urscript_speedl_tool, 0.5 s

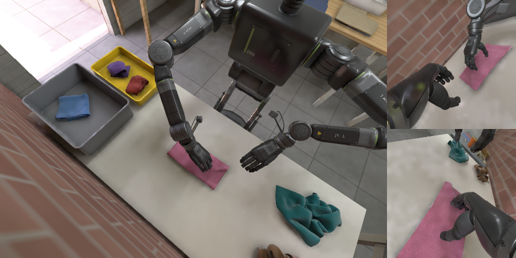R 93 860 249, 1 100 -1, 79 -1 -61, 78, tips 15 0 124, 21 94 126, 4 94 125, -12 94 121, -27 94 107. L 283 740 215, -21 97 -12, 83 24 49, 49, tips 15 -15 124, 21 -79 125, 4 -80 126, -13 -79 121, -27 -82 109. Base. Camera 892, 6 90 42, 100 -7 0

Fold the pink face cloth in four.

speedl(in_tool([0.001, -0.001, 0.029, 0.00, 0.00, 0.00]), a=5) # right
rq_move(47) # right
set_thumb([0.000, 0.000, 0.000]) # right
set_index([0.000, 0.000, 0.000]) # right
set_middle([0.000, 0.000, 0.000]) # right
set_ring([0.000, 0.000, 0.000]) # right
set_little([0.000, 0.000, 0.000]) # right
speedl(in_tool([0.000, 0.000, 0.000, 0.00, 0.00, 0.00]), a=5) # left
rq_move(123) # left
set_thumb([0.000, 0.000, 0.000]) # left
set_index([0.000, 0.000, 0.000]) # left
set_middle([0.000, 0.000, 0.000]) # left
set_ring([0.000, 0.000, 0.000]) # left
set_little([0.000, 0.000, 0.000]) # left
set_base([0.000, 0.000, 0.000])
